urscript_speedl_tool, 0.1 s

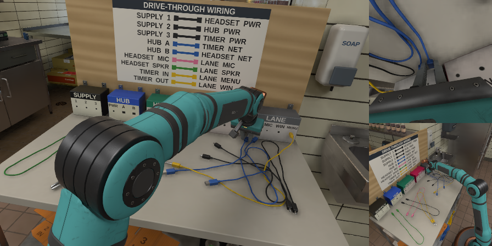R 280 469 816, 25 87 43, -87 0 50, 19. Base. Camera 490, 3 46 89, 100 -6 0

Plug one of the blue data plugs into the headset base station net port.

speedl(in_tool([0.004, -0.012, 0.002, 0.00, 0.00, 0.00]), a=5)
rq_move(255)
set_base([0.000, 0.000, 0.00])
